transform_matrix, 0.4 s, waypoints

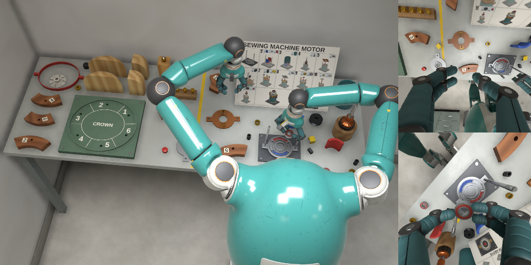R 367 -22 165, 0 -1 -100, 66 75 -1, 26, tips 0 -24 130, 12 19 131, -12 19 131. L 456 221 308, 0 0 -100, 0 -100 0, 27, tips 0 23 146, 12 -21 147, -12 -21 147. Base. Camera -586 227 1668, 52 6 -85, 10 -100 -1
right matrix: -0.750 0.661 0.004 0.367 0.661 0.750 -0.015 -0.022 -0.013 -0.008 -1.000 0.165; gripper: 0.026; thumb: 0.000 -0.024 0.130; index: 0.012 0.019 0.131; middle: -0.012 0.019 0.131
left matrix: 1.000 0.002 0.000 0.456 0.002 -1.000 0.000 0.221 0.000 0.000 -1.000 0.308; gripper: 0.027; thumb: 0.000 0.023 0.146; index: 0.012 -0.021 0.147; middle: -0.012 -0.021 0.147
base: 0.000 0.000 0.000

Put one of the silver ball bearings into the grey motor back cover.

right matrix: -0.705 0.709 0.012 0.389 0.709 0.705 -0.008 -0.009 -0.014 0.003 -1.000 0.082; gripper: 0.011; thumb: 0.000 -0.018 0.128; index: 0.012 0.014 0.129; middle: -0.012 0.015 0.129
left matrix: 1.000 0.001 0.000 0.456 0.001 -1.000 -0.001 0.221 0.000 0.001 -1.000 0.308; index: 0.012 -0.022 0.147; middle: -0.012 -0.022 0.147
